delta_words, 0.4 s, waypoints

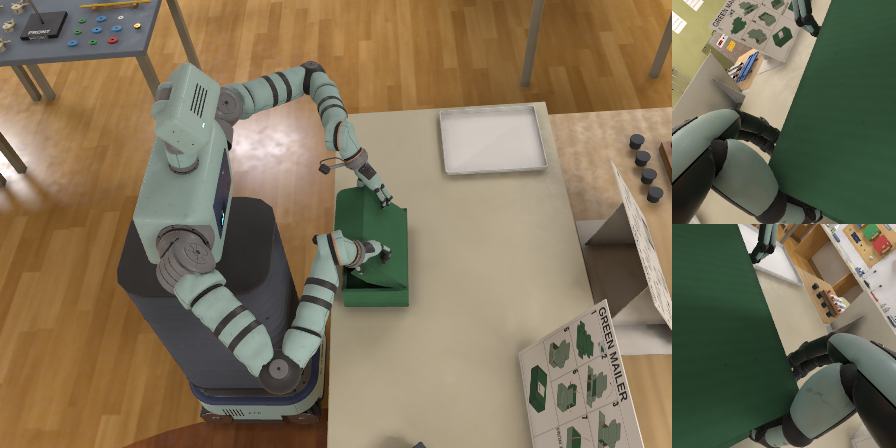R -58 1354 860, 1 100 1, 83 -2 55, 51, tips 12 9 104, 17 75 105, 3 70 105. L -47 1355 1065, 2 100 -1, -78 2 62, 56, tips 13 -5 104, 17 -75 105, 4 -72 105. Base. Camera 1519, -9 80 59, 99 11 0

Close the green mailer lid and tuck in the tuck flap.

R right 1 down 3 tipnear 1 tipleft 1 open 3t502498500i500499500m500501500 L down 2 tipaway 1 tipleft 1 close 6t502497500i500503500m500500500 B500500500
